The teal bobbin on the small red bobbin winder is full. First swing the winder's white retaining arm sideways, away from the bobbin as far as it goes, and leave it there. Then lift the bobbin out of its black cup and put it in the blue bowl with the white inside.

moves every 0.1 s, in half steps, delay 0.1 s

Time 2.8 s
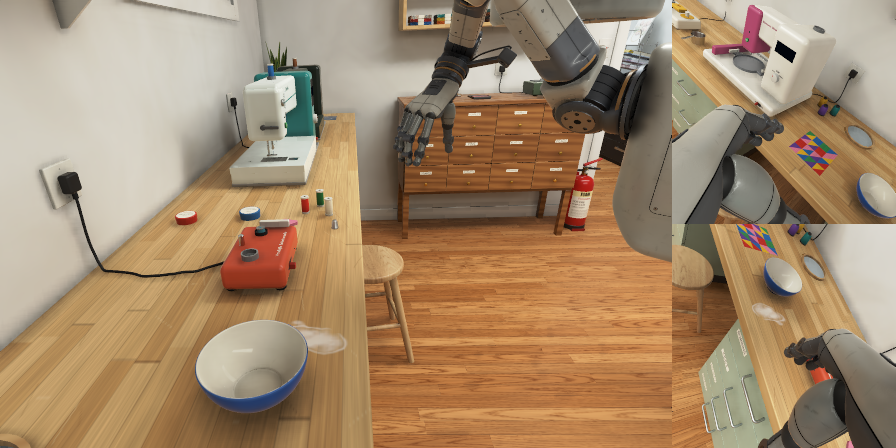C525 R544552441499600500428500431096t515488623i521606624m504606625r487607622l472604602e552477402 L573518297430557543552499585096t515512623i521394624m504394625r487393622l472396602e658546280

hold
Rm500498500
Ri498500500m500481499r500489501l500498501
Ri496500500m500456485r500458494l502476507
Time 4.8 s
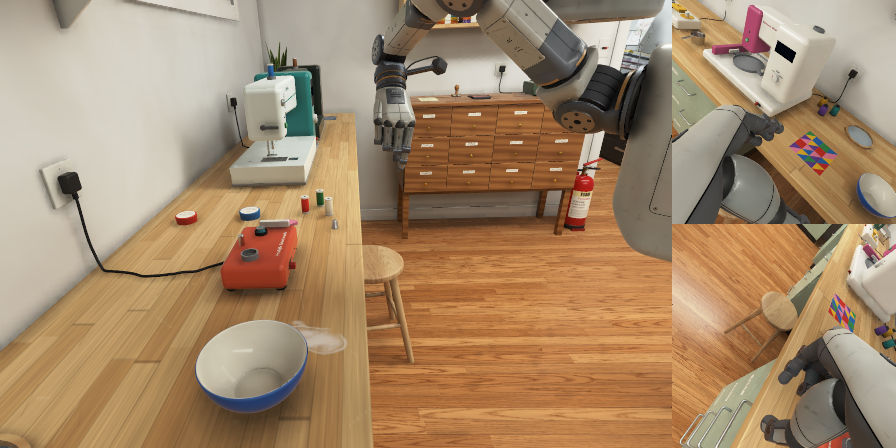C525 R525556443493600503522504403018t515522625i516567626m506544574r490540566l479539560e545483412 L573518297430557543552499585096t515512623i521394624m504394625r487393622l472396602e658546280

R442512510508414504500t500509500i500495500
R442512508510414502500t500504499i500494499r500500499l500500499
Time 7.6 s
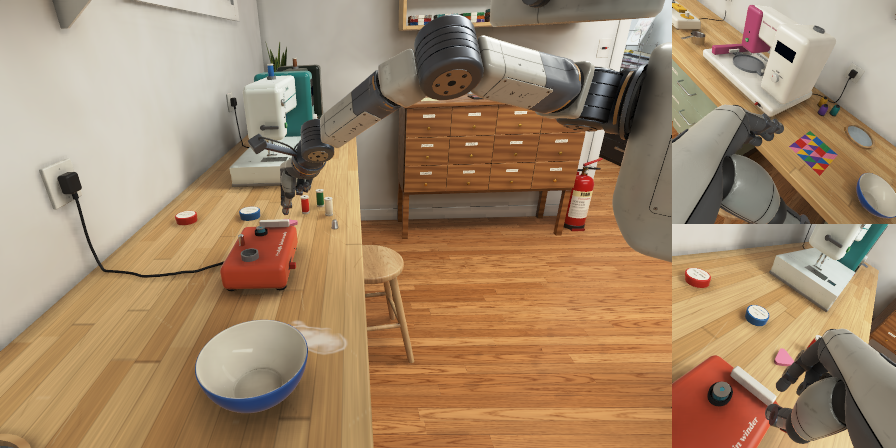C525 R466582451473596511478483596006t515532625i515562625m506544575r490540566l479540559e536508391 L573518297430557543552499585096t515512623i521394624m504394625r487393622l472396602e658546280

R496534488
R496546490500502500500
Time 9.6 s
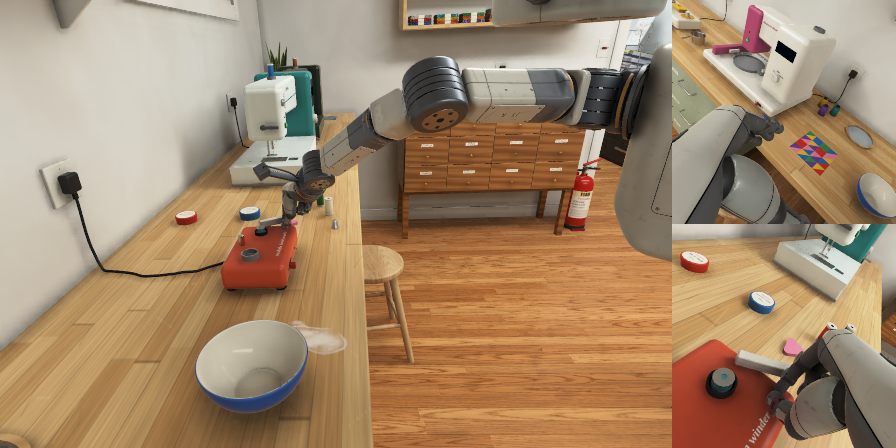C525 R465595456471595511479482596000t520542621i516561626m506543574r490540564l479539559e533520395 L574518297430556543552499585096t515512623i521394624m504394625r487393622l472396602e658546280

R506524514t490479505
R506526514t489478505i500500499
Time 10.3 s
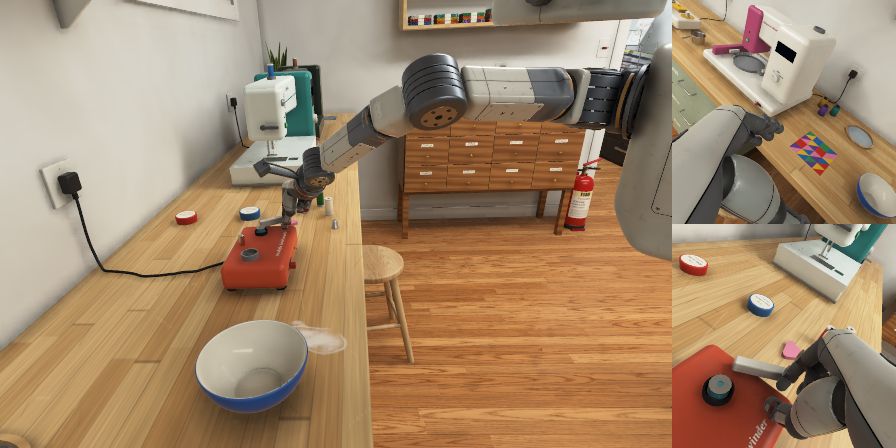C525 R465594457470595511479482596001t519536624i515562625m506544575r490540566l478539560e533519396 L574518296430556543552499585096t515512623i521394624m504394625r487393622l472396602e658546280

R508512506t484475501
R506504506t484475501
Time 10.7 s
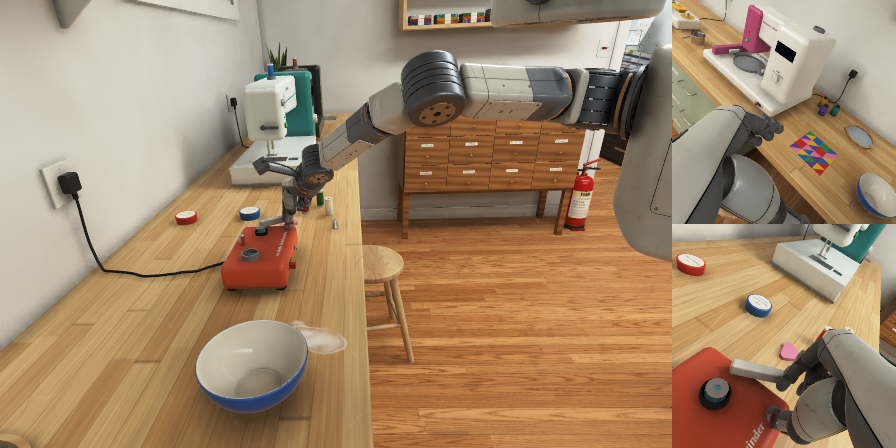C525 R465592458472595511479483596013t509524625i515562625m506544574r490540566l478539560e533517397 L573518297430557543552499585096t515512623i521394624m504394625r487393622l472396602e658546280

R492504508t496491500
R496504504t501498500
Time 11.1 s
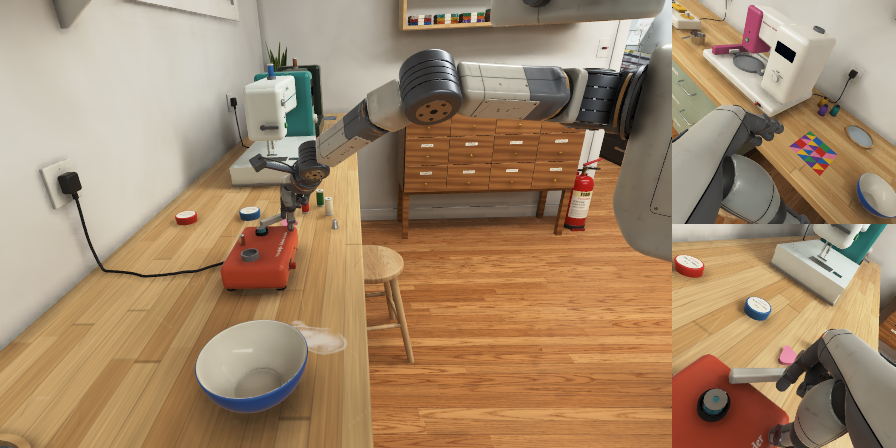C525 R464592460473596511479483596023t503515625i515562625m506544574r490540566l478539560e532518399 L573518297430557543552499585096t515512623i521394624m504394625r487393622l472396602e658546280

Rt509510501
Rt509511500
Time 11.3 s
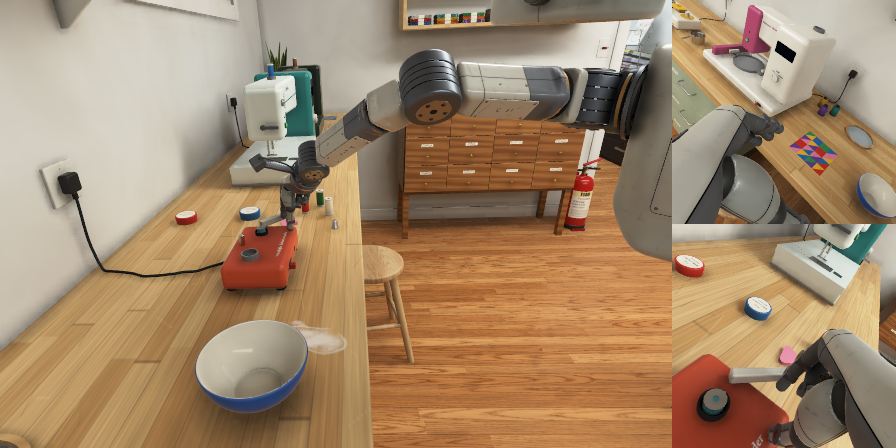C525 R464592460473596511479483596019t507519626i515562625m506544574r490540566l478539560e532518399 L573518297430557543552499585096t515512623i521394624m504394625r487393622l472396602e658546280

R500502500t508502499i500507500
R504490496t506499498
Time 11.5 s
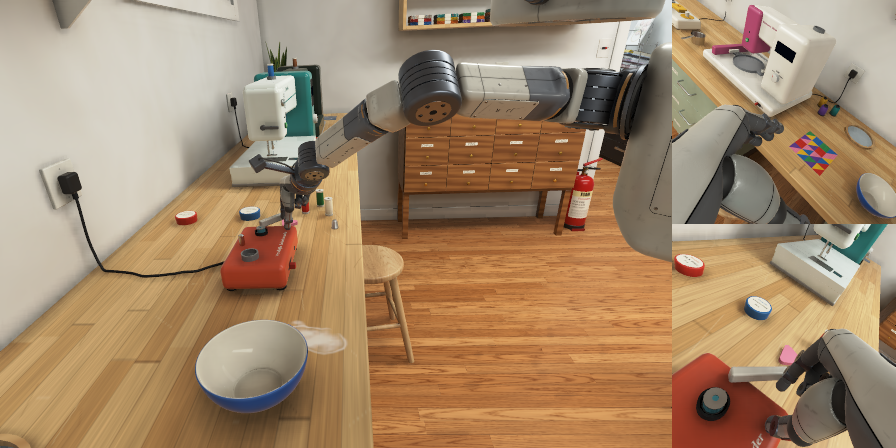C525 R464592460473596511479483596013t513525626i515562625m506544574r490540566l478539560e532518399 L573518297430557543552499585096t515512623i521394624m504394625r487393622l472396602e658546280

R506474492500498500500t502498499
R502460486494488500500t499500499
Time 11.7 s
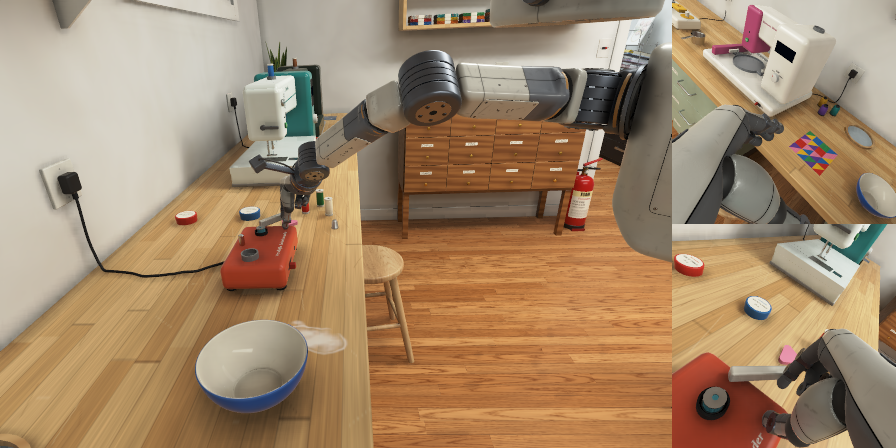C525 R464591459473596511479483596017t516524625i515568625m506544575r490540566l478539560e533515397 L573518297430557543552499585096t515512623i521394624m504394625r487393622l472396602e658546280

R494460484488478500500
R473478481484470500500
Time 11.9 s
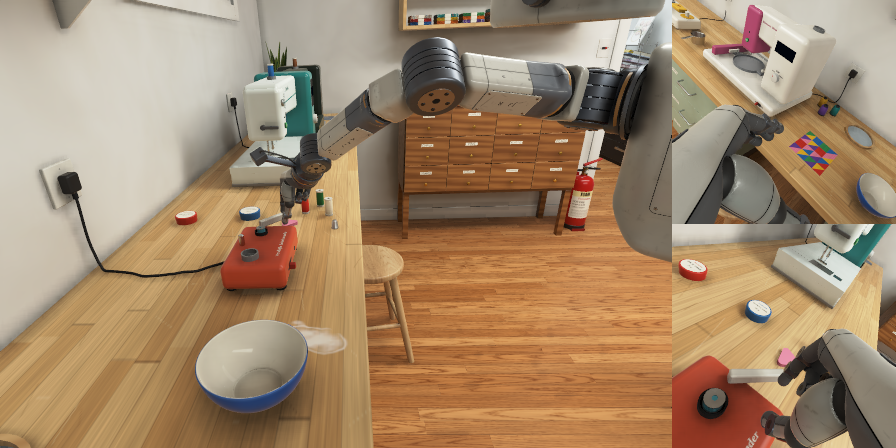C525 R464586458472596507473485595017t516524624i515569625m506544575r490540566l478539560e534508400 L573518297430557543552499585096t515512623i521394624m504394625r487393622l472396602e658546280

R455500477484468500500
R447510475484468500500
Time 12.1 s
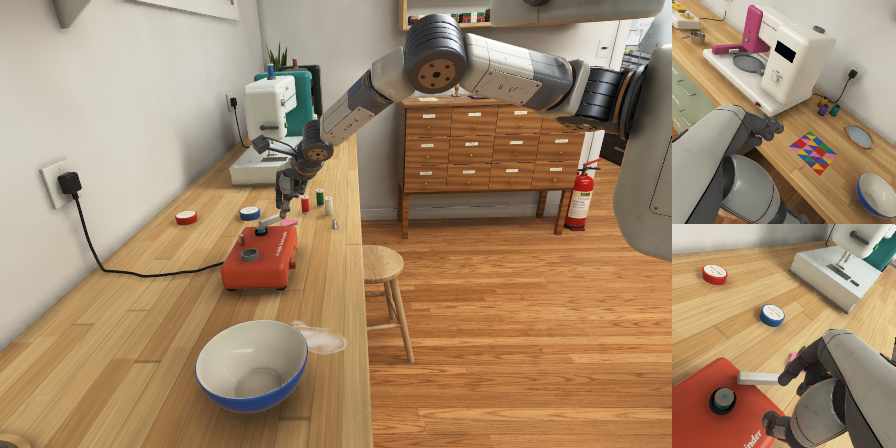C525 R461584455472596498462491592017t515524624i515569625m506544575r490540566l479539560e534505407 L573518297430557543552499585096t515512623i521394624m504394625r487393622l472396602e658546280

R451514477484472500500
R470518487488480502500
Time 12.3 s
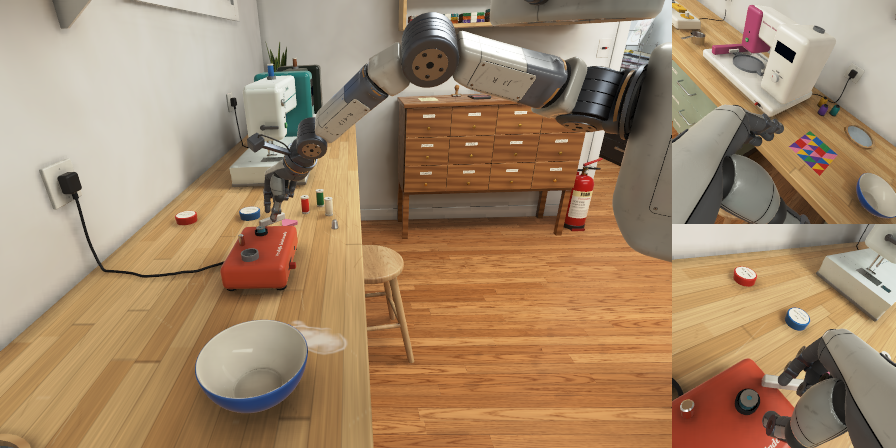C525 R455585452472595489452496588017t515524624i515569625m506544575r490540566l479539560e533506415 L573518297430557543552499585096t515512623i521394624m504394625r487393622l472396602e658546280

R486520494494488502500
R496514498
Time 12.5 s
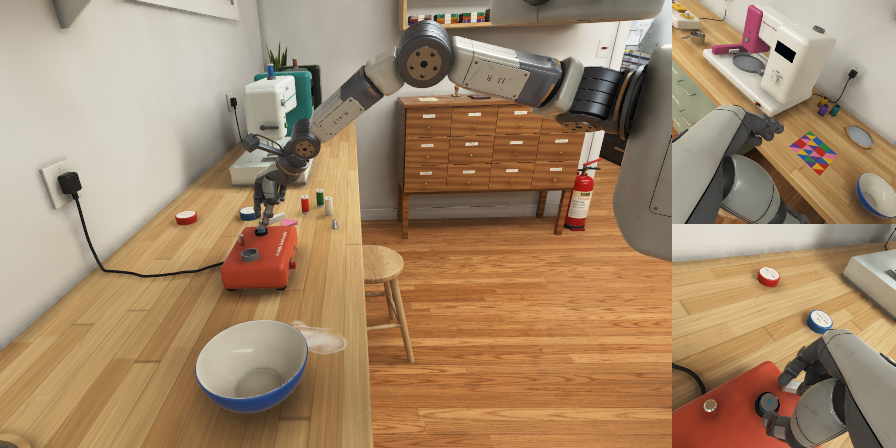C525 R452588451473595484447499585017t515524624i515569625m506544575r490540566l479539560e533508419 L573518297430557543552499585096t515512623i521394624m504394625r487393622l472396602e658546280

hold
R502502500498500500500
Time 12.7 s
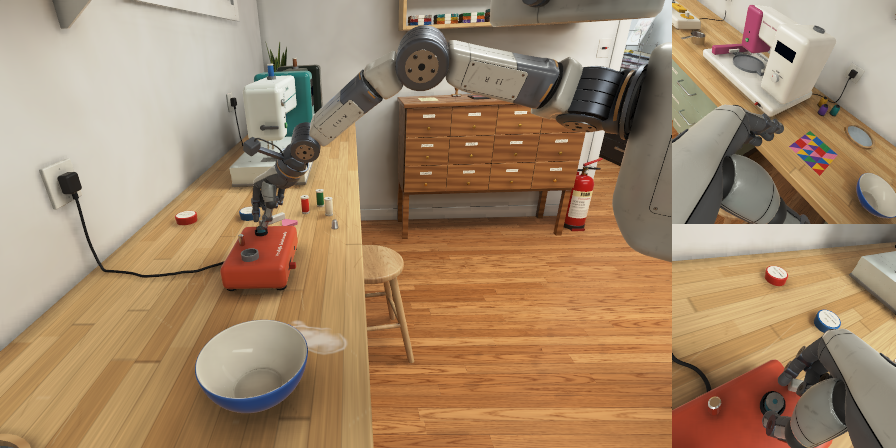C525 R452589451473595483445499584017t515524624i515569625m506544575r490540566l479539560e533508419 L573518297430557543552499585096t515512623i521394624m504394625r487393622l472396602e658546280

R500500500
hold
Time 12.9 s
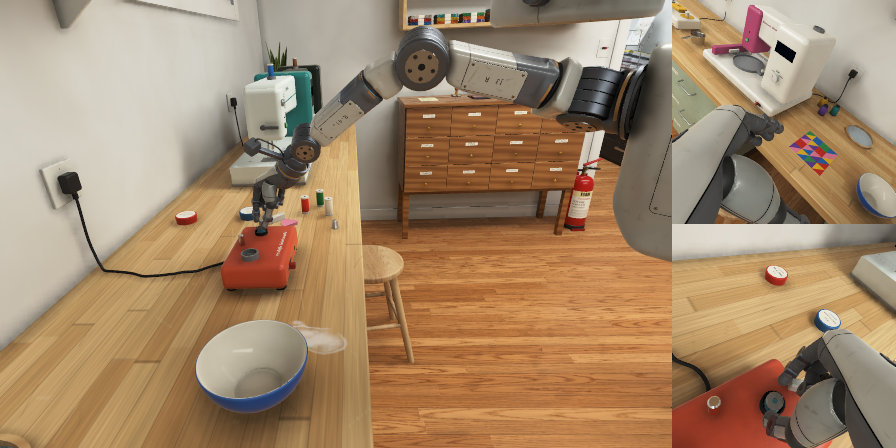C525 R452589451473595482445500584017t515524624i515569625m506544575r490540566l479539560e533508420 L573518297430557543552499585096t515512623i521394624m504394625r487393622l472396602e658546280

R500502500
R500508500
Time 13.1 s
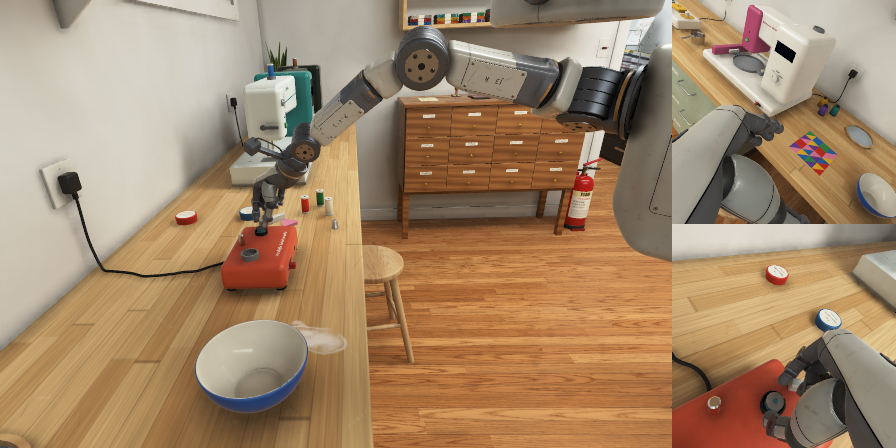C525 R452589451473595482445500584017t515524624i515569625m506544575r490540566l479539560e533508420 L573518297430557543552499585096t515512623i521394624m504394625r487393622l472396602e658546280

R500516500
R500518500
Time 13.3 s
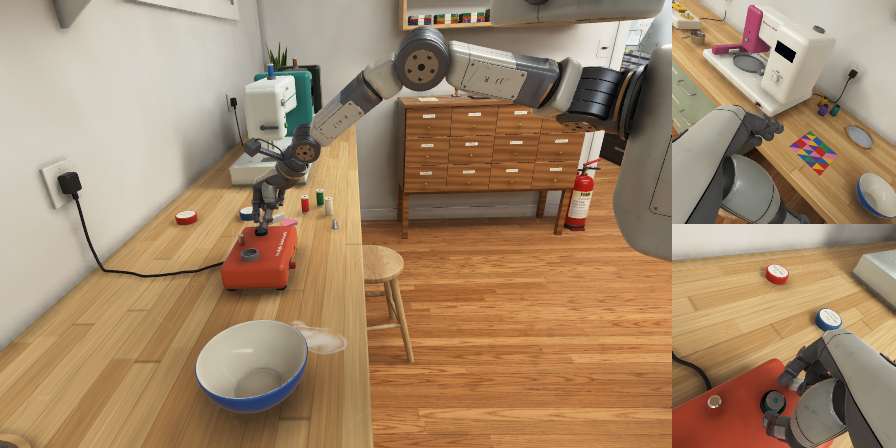C525 R452590451473595482445500584017t515524624i515569625m506544575r490540566l479539560e533509419 L573518297430557543552499585096t515512623i521394624m504394625r487393622l472396602e658546280

R498516500
R498508500
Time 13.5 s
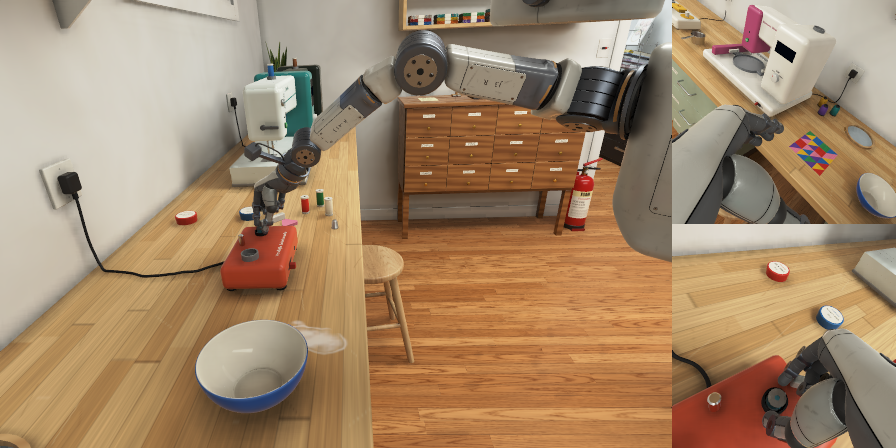C525 R452592451473595482445500584017t515524624i515569625m506544575r490540566l479539560e532511419 L573518297430557543552499585096t515512623i521394624m504394625r487393622l472396602e658546280

hold
hold
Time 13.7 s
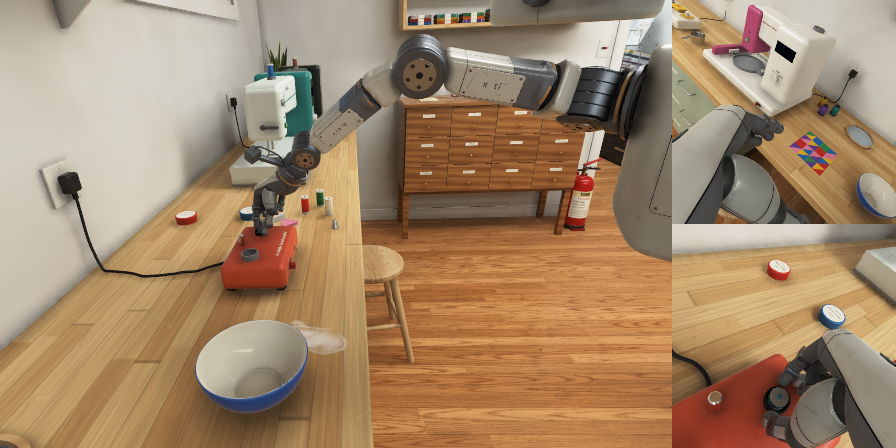C525 R452592451473595482445500584017t515524624i515569625m506544575r490540566l479539560e532511420 L573518297430557543552499585096t515512623i521394624m504394625r487393622l472396602e658546280

Rt500504500i500495500
hold
Rt500504500i500495500
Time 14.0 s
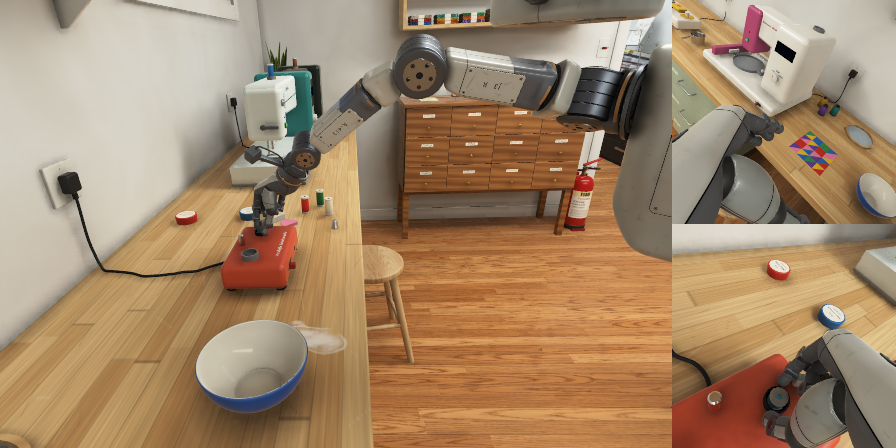C525 R452592451473595482445500584014t515526624i515567626m506544574r490540566l479539560e532511420 L573518297430557543552499585096t515512623i521394624m504394625r487393622l472396602e658546280

Rt500503501i499500500
Rt500499500i500498499
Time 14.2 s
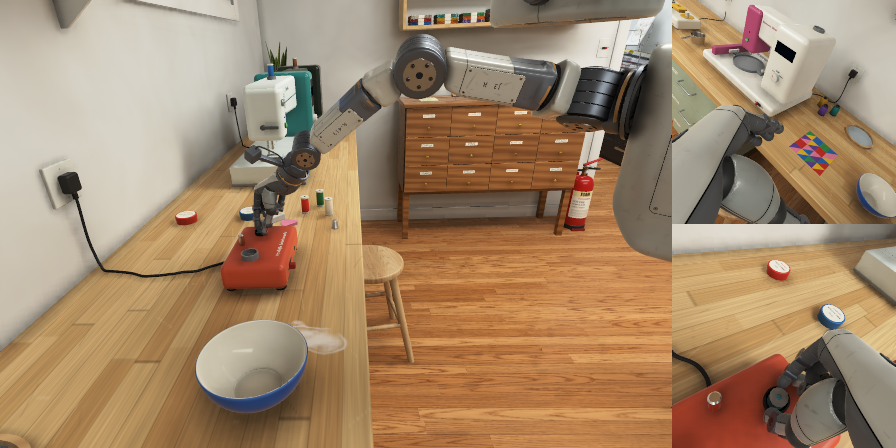C525 R452592451473595482445500584012t515528624i515565626m506543574r490540566l479539560e532511420 L573518297430557543552499585096t515512623i521394624m504394625r487393622l472396602e658546280

Rt500503499i501494498m500500499r500500499l500500499
Rm500500497r500500497l501500497
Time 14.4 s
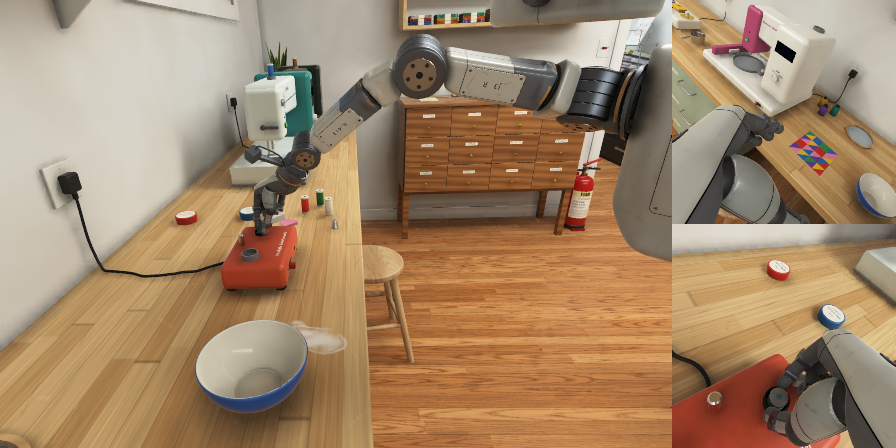C525 R452592451473595482445500584011t515528624i515565625m506544574r490540566l479539560e532511420 L573518297430557543552499585096t515512623i521394624m504394625r487393622l472396602e658546280

R500498500
R500496500m500500497r500500497l501500497
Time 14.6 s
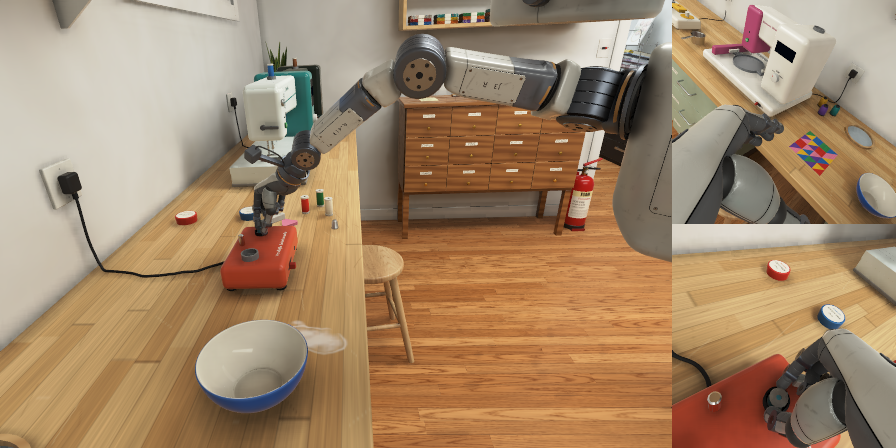C525 R452592451473595482445500584009t515529624i516562625m506544573r491540564l479539558e532511420 L573518297430557543552499585096t515512623i521394624m504394625r487393622l472396602e658546280

R500492500m500500497r500501497
R500488500t500502500m500500497l500501498
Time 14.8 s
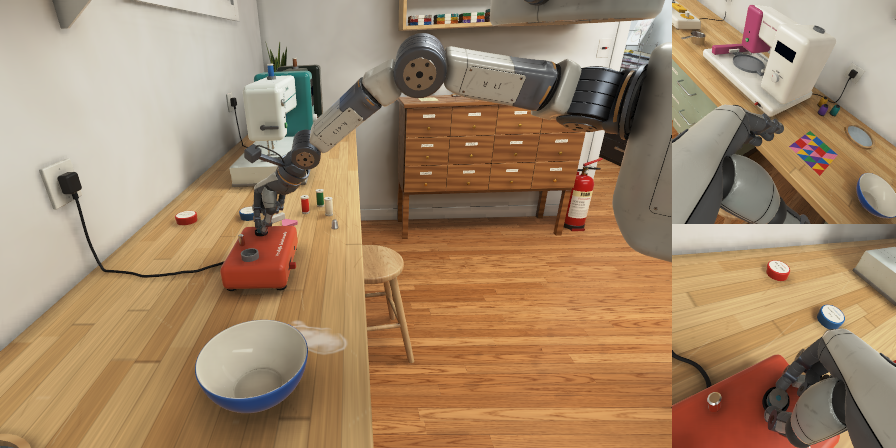C525 R452592451473595482445500584008t515529624i516562624m506544571r491540562l479539556e533510420 L573518297430557543552499585096t515512623i521394624m504394625r487393622l472396602e658546280

R500490500m500500497
Rt501503499r499501499l500501499
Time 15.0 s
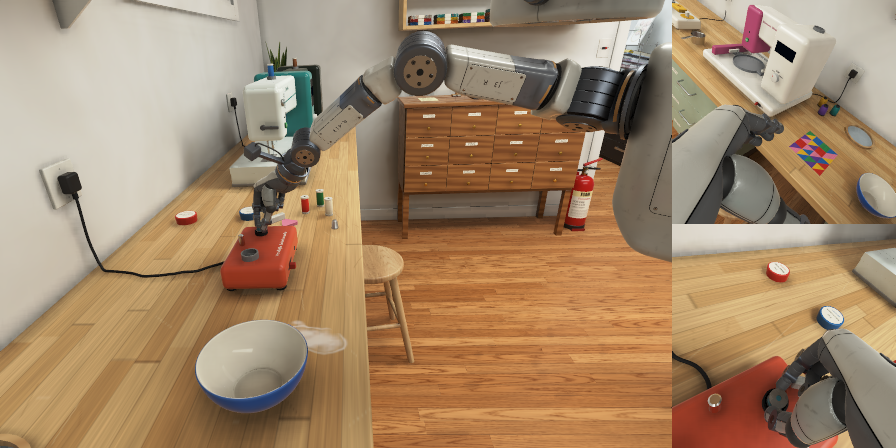C525 R452590451473595482445500584008t515529624i516561624m507544569r491541561l479539555e533510420 L573518297430557543552499585096t515512623i521394624m504394625r487393622l472396602e658546280

R500500500i500497500
hold
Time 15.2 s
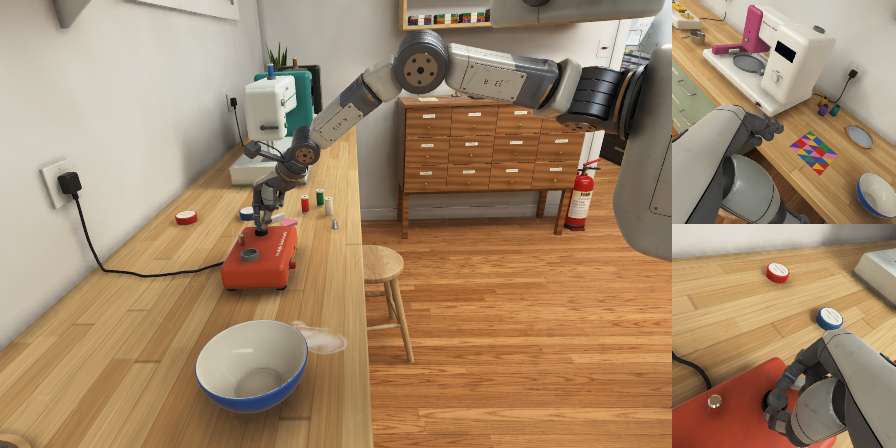C525 R452590451473595482445500584008t515530624i516561624m507544568r490541560l479540555e533509420 L573518297430557543552499585096t515512623i521394624m504394625r487393622l472396602e658546280

R500496500
R500486498504500502500t500503500i500496499
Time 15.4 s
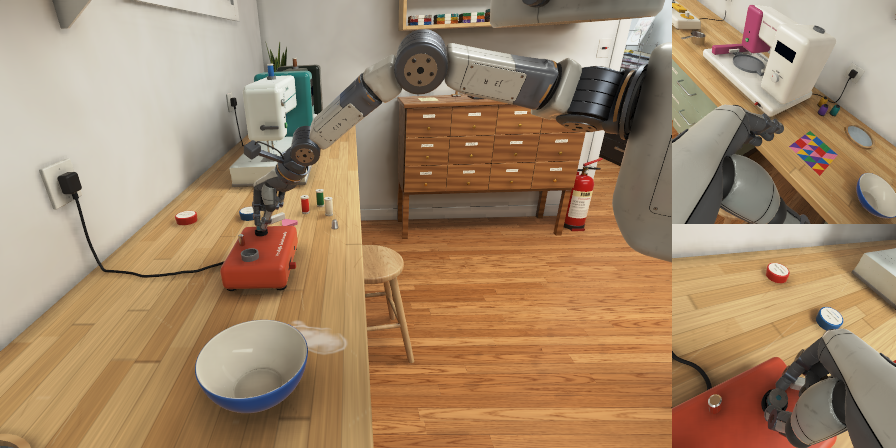C525 R452590451473595482445500584008t516530623i516561625m507544567r490541560l479540555e533509420 L573518297430557543552499585096t515512623i521394624m504394625r487393622l472396602e658546280

R502472492506502502500
R505456472510504504500
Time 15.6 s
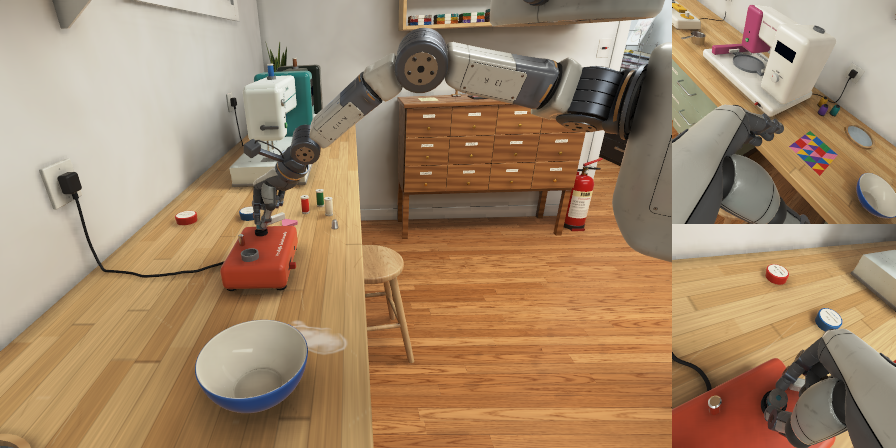C525 R452588450472595484446498584008t515530624i516561625m507544567r490541560l479540555e533507417 L573518297430557543552499585096t515512623i521394624m504394625r487393622l472396602e658546280

R509450450512500504500t500504499
R512464428508490504500t500505499i501495499r500500499l500500499
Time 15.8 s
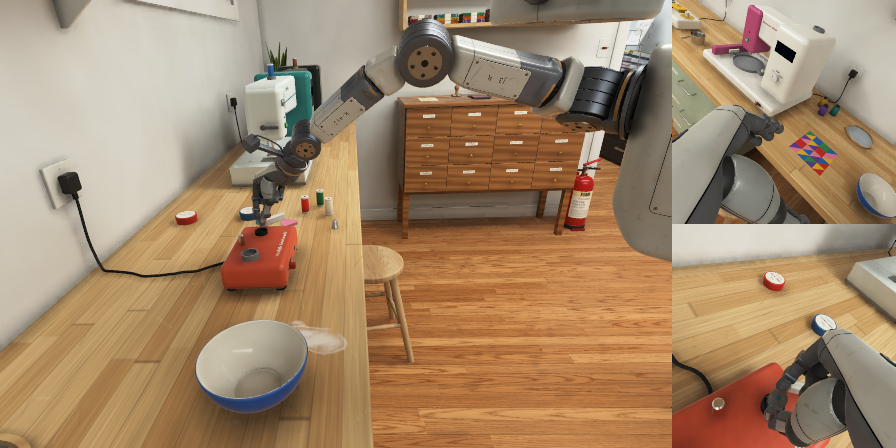C525 R452583447470595488447494584008t515530624i515561625m507544567r490541560l479540555e534503409 L573518297430557543552499585096t515512623i521394624m504394625r487393622l472396602e658546280

R516486414502482500500t500504499i501496499
R515498402500478498500
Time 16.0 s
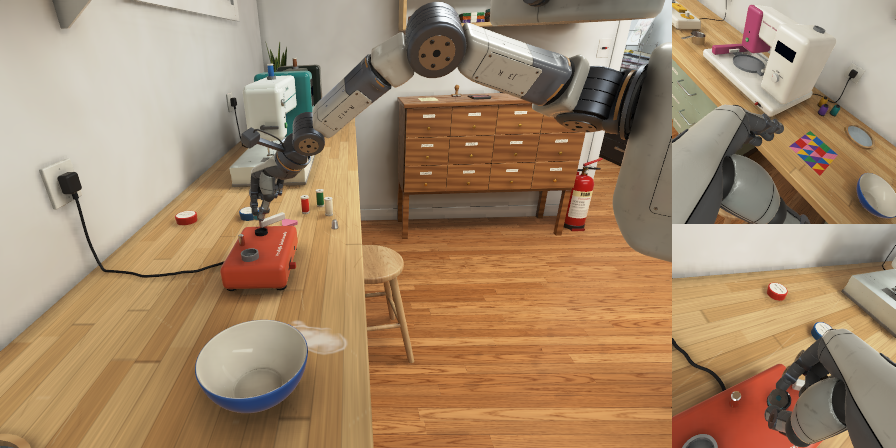C525 R454580438470595489443491581007t515530624i516561625m507544567r490541560l478540554e536500402 L573519297430557543552499585096t515512623i521394624m504394625r487393622l472396602e658546280

R517502394500478500500
R519502389502480500500
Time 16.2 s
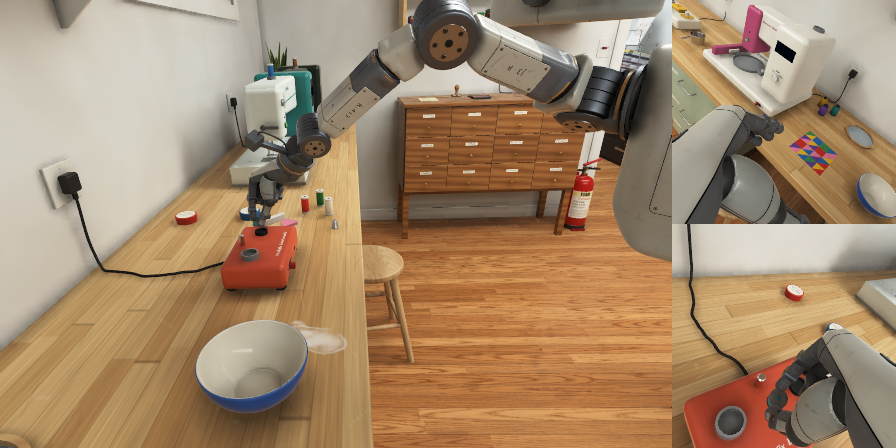C525 R456579427471595486436491576007t515530624i516561625m507544567r490541559l478540554e539498396 L573518297430557543552499585096t515512623i521394624m504394625r487393622l472396602e658546280

R517500392502480500500i500496499r500500501l501500501
R517500394500480500500
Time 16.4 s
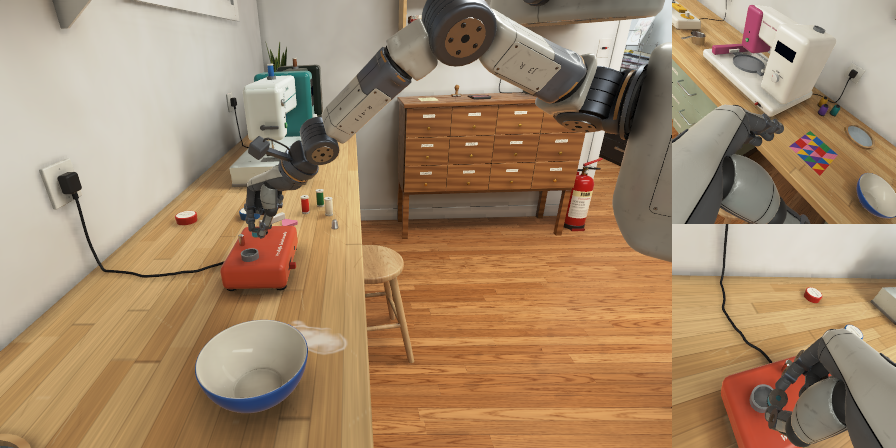C525 R458580415472595486430490571007t515530624i516561625m507544567r490541559l478540554e541497389 L573518297430557543552499585096t515512623i521394624m504394625r487393622l472396602e658546280

R517500392500480500500
R517502394500480498500
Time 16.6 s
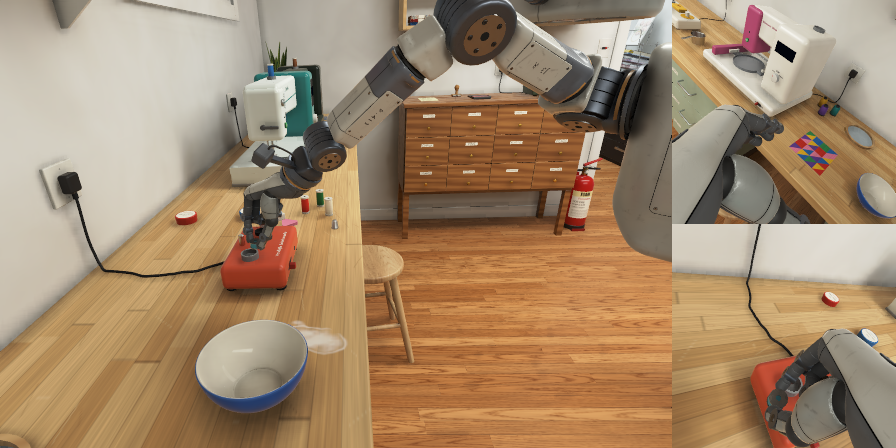C525 R460580403473595484425490566007t515530624i516561625m507544567r490541560l479540555e544497382 L573518297430557543552499585096t515512623i521394624m504394625r487393622l472396602e658546280

R517500392500480498500
R517500392500480500500
